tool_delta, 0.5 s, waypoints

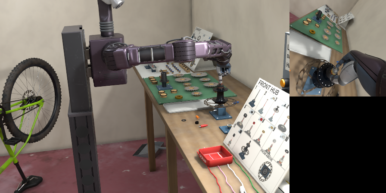R 335 495 1729, 0 100 -2, 24 2 97, 15, tips 13 20 104, 13 59 105, 5 37 61, -8 34 55, -18 33 48. Base. Camera 673, -2 30 95, 100 6 0

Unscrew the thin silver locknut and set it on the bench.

R502500499499501597499t500500500i500500500m500500501r500500500l500500502 B500500500
